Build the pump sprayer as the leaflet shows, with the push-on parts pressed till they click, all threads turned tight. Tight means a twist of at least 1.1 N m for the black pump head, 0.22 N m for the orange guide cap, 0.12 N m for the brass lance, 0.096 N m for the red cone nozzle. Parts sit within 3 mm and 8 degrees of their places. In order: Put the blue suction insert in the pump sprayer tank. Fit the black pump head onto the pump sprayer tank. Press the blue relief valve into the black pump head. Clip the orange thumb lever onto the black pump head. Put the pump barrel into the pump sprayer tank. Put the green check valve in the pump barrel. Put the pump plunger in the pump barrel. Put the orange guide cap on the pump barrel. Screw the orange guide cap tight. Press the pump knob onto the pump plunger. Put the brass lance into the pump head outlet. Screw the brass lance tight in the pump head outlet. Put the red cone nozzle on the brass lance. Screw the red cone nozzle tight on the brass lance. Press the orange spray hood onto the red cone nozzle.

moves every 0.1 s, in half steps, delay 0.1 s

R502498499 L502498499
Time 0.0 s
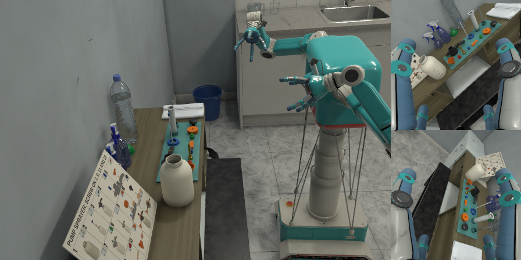C533 R552664678480543412403503524126t500427623i572500623m500572623r428500623e590696763 L572659547415542530524480595126t500573623i573500623m500427623r427500623e655690497

R502494499 L502494499
R502484499e505482507 L500484500e479500498
R501470502e509464509 L501470502e464496498
R501458502e509452509 L501460502e466484500
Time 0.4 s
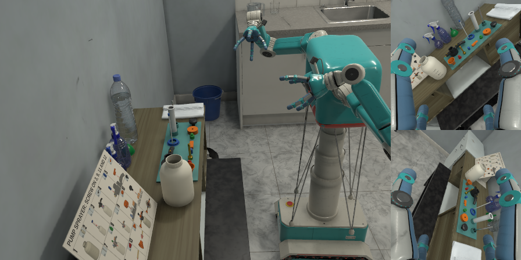C533 R552662678480543412403503524126t500427623i572500623m500572623r428500623e590695763 L572657547415542530524480595126t500573623i573500623m500427623r427500623e653690496

R503450500e507446507 L503452500e470472499
R502442499e503440505 L502442499e469460497
R500444500e502444503 L500442500e472458498
R500450500e505448504 L500450500e478462501
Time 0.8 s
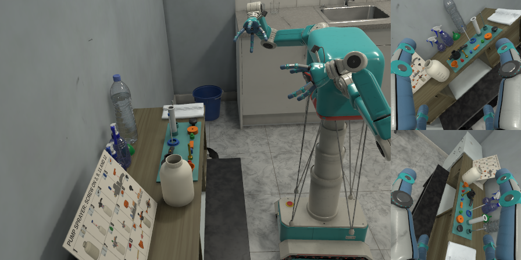C533 R552651678480543412403503524126t500427623i572500623m500572623r428500623e591683765 L572646547415543530524480595126t500573623i573500623m500427623r427500623e645683496

R501454502e505452504 L501454502e484466501
R503454500e504454502 L501452502e486464500
R500452500e504452502 L500452500e484462501
R500452500e502450503 L500452500e484464501
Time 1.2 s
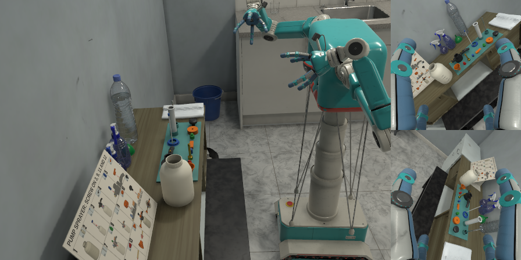C533 R552641678480543412403503524126t500427623i572500623m500572623r428500623e592672765 L572636547415543530524480595126t500573623i573500623m500427623r427500623e641675496

R500452500e503452505 L502452499e485464503
R502454499e505454504 L502454499e485464503
R502454499e502452503 L501454502e482464503
R501456502e505454504 L501456502e481468504
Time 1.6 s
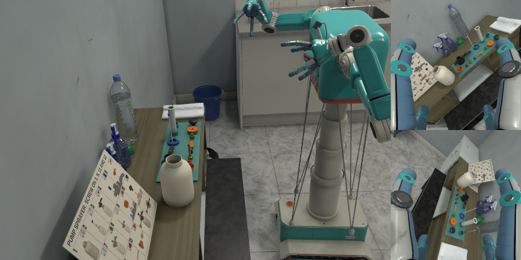C533 R552631678480543412403503524126t500427623i572500623m500572623r428500623e593661766 L572626547415543530524480595126t500573623i573500623m500427623r427500623e638666496

R501466502e508462504 L500466500e483478507
R502480499e506476505 L500478500e483490507
R502490499 Le483500504
hold
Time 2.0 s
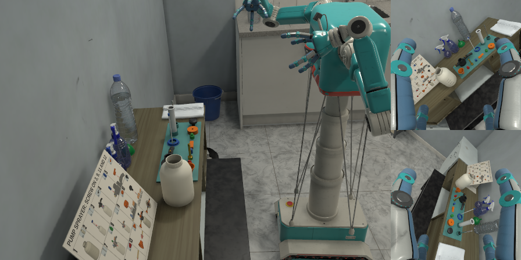C533 R552626678480543412403503524126t500427623i572500623m500572623r428500623e594653767 L572621547415543530524480595126t500573623i573500623m500427623r427500623e634661498

hold
hold
hold
B500500503
B499500509
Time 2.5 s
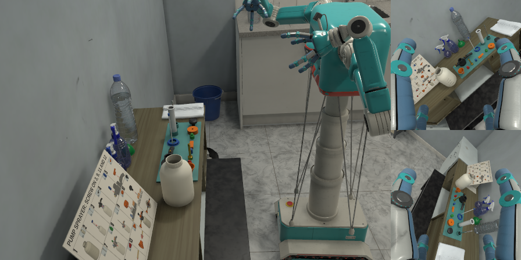C533 R552625678480543412403503524126t500427623i572500623m500572623r428500623e594652767 L572621547415543530523480595126t500573623i573500623m500427623r427500623e632661498

B497500520
L506496498 B495500530
R506496498 B494501537
B493502545
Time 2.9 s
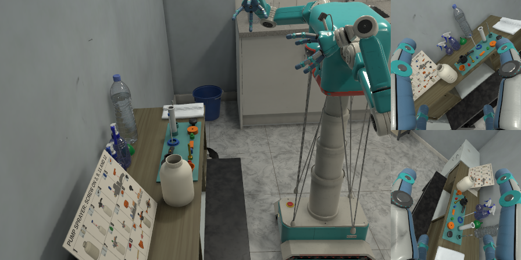C533 R552625674484543411402503519126t500427623i572500623m500572623r428500623e590652765 L578621544413543526519481596126t500573623i573500623m500427623r427500623e641661498

B492503554
R499498498 L500498500 B492503563
B491505569
L503498500 B489506576
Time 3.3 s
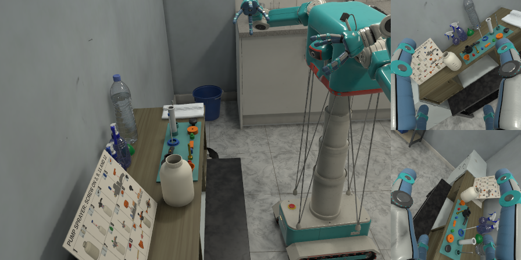C533 R551625663494543410400503508126t500427623i572500623m500572623r428500623e576652756 L593621536411543516508480598126t500573623i573500623m500427623r427500623e664661499

L502498499 B488507584
B488509591
R502498499 B488511596
R500498497 L500498500 B488512602
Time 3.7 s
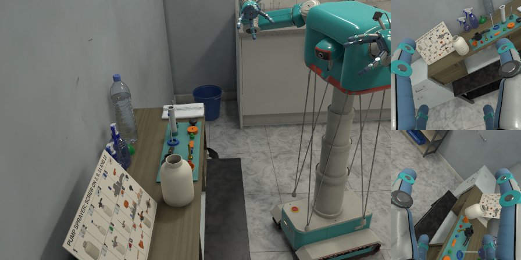C533 R554625644513543411401503486126t500427623i572500623m500572623r428500623e561652742 L622620529410543496487481597126t500573623i573500623m500427623r427500623e695661505

L503498500 B489514605
B490515605
B491517605
B491518604
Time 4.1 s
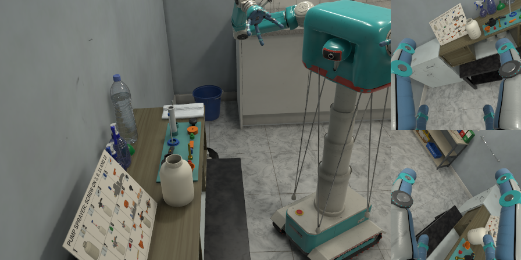C533 R562625623534543416407503464126t500427623i572500623m500572623r428500623e546652720 L654620527413543476465481592126t500573623i573500623m500427623r427500623e731661521

B492519599
B492521593
B493523584
L499498498 B493524578
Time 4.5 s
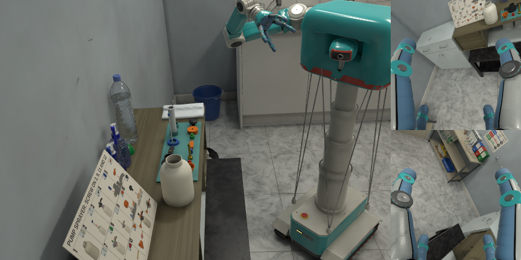C533 R572625606550543425416503446126t500427623i572500623m500572623r428500623e535652694 L682620531420543458447481582126t500573623i573500623m500427623r427500623e760661544

B494525569
B494526559
B495528550
R500498503 B496529541
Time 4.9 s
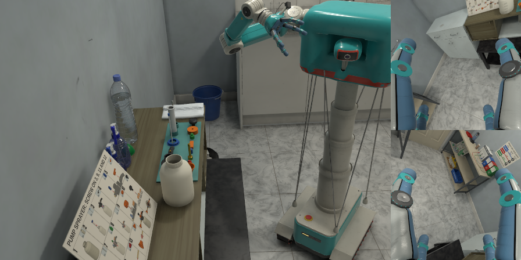C533 R583625591564543436428503430126t500427623i572500623m500572623r428500623e530652674 L705621539429543444432480571126t500573623i573500623m500427623r427500623e778661563

L497498500 B497530527
B498531515
B501531507
B507532504
